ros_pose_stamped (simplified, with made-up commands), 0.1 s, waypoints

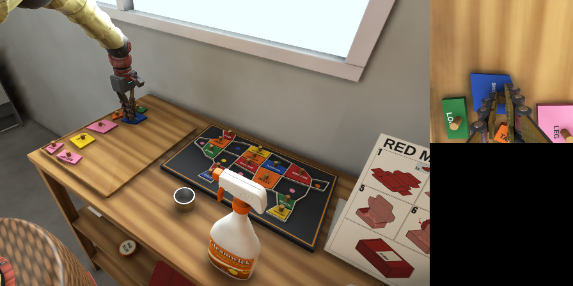R 583 524 896, 1 1 -100, -95 -30 -1, 11. Base. Camera 216 -310 1450, 57 54 -63, 72 -69 6
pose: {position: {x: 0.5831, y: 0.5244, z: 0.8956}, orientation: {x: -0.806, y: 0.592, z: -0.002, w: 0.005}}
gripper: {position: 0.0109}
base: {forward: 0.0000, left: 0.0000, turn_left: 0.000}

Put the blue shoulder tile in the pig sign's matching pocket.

pose: {position: {x: 0.5836, y: 0.5246, z: 0.8981}, orientation: {x: -0.806, y: 0.593, z: 0.000, w: 0.002}}
gripper: {position: 0.0002}
base: {forward: -0.0008, left: 0.0005, turn_left: 0.000}
